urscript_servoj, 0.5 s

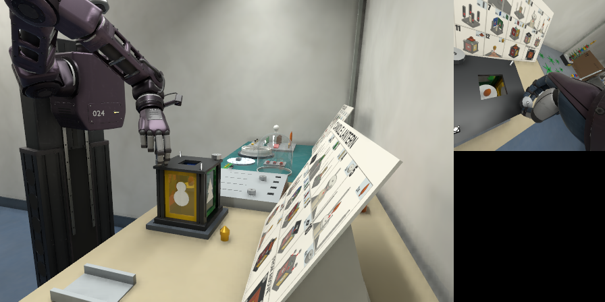R joints 121 25 -127 128 72 -81 138, 438 -94 134, -1 2 -100, 81 -59 -2, 16, tips 9 26 104, 20 54 105, 5 55 105, -8 36 47, -18 35 43. Torso joints 641. Base. Camera 900 -563 287, -51 84 -20, 85 52 2
servoj([2.1043, 0.4322, -2.2131, 2.2334, 1.2530, -1.4079, 2.4079])
rq_move(204)
set_thumb([0.009, 0.026, 0.104])
set_index([0.020, 0.054, 0.105])
set_middle([0.005, 0.055, 0.105])
set_ring([-0.008, 0.036, 0.047])
set_little([-0.018, 0.035, 0.043])
set_torso([0.641])
set_base([0.000, 0.000, 0.0000])

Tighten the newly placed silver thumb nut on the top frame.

servoj([2.1581, 0.2740, -2.2866, 2.0935, 1.5334, -1.4069, 2.6467])
rq_move(253)
set_thumb([0.021, 0.055, 0.091])
set_index([0.017, 0.039, 0.099])
set_middle([0.004, 0.041, 0.099])
set_ring([-0.009, 0.036, 0.047])
set_torso([0.642])
set_base([0.000, 0.000, 0.0002])
